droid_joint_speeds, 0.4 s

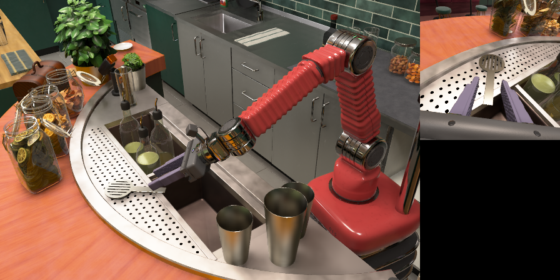R joints -10 13 101 -66 36 -95, 724 -26 55, 73 -42 -54, -49 -87 0, 47. Camera 881 859 779, -29 -77 -56, -92 38 -6

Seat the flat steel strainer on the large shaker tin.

[0.05, 0.10, 0.01, -0.14, -0.08, 0.14, 0.64]
